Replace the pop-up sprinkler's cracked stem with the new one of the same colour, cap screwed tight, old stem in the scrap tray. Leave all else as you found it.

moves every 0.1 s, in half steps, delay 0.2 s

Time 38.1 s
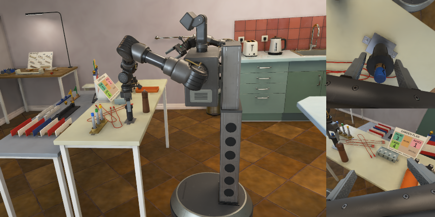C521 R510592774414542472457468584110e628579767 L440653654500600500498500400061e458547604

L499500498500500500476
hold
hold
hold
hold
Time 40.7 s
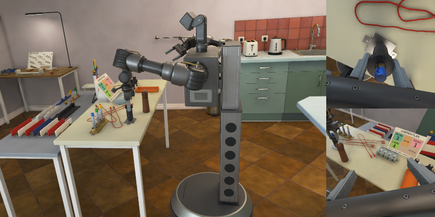C521 R510592774414542472457468584110e628579767 L440652654499600499461500592047e450562598

L504494500502384499500e500494496
L503494501502384499500e501494497
L503494501502384499500e499500498
L503494501501384502500e500500500
L503494501500384500500e500500500
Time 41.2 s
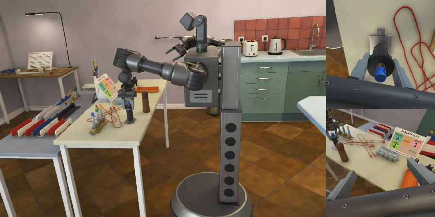C521 R510592774414542472457468584110e628579767 L440652654500600500401500513047e450562598

L503494501500382500500e502494499
L502494499501382502500e500498500
L502494499500392500500
L500494500500428500500
hold
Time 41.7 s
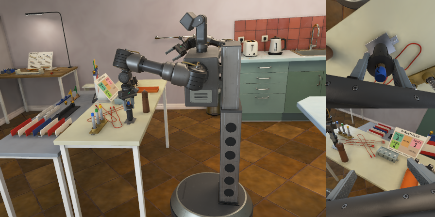C521 R510592774414542472457468584110e628579767 L440652654500600500437500422047e450563597

hold
hold
L500500500
hold
hold
hold
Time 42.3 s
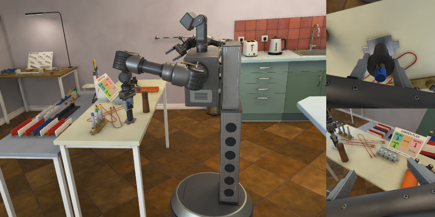C521 R510592774414542472457468584110e628579767 L440652654500600500447500415047e450564597

L500500500500500500514
hold
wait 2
L502500499500502500500
L502498499500536500500
L499496498501582502500
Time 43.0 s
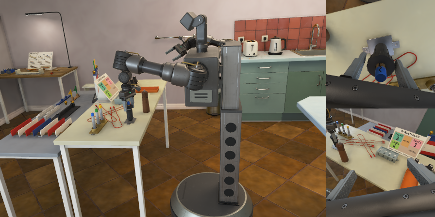C521 R510592774414542472457468584110e628579767 L440652654500600500447500415061e450564597

L500496500501610502500
L500500500500616500500e511470510
L500500500500616500500
L502500499500616500500
L502502499500616500500
